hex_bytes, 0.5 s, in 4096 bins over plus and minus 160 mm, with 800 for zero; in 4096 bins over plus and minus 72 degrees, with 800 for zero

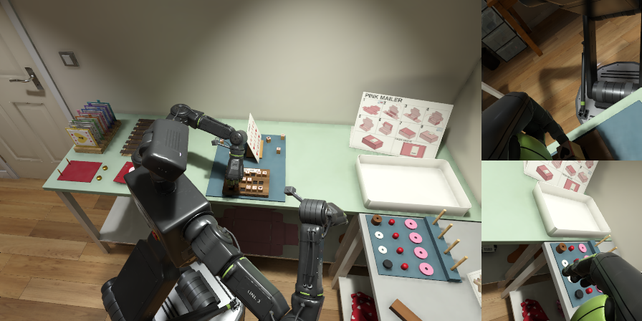R 244 816 492, 0 100 0, 78 0 62, 96, tips 15 -12 123, 21 106 124, 4 106 125, -13 107 122, -28 104 102. L -70 1028 855, -8 99 10, 12 -9 99, 7, tips 15 -31 124, 16 -61 125, 6 -45 63, -10 -43 56, -22 -42 50. Base. Camera 1107, -2 72 70, 100 2 0

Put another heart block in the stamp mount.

8047FF7FE8008008000008008008008008008008008008008008008008008008007F87F6852800800800FFF800800800800800800800800800800800800800800800800800800
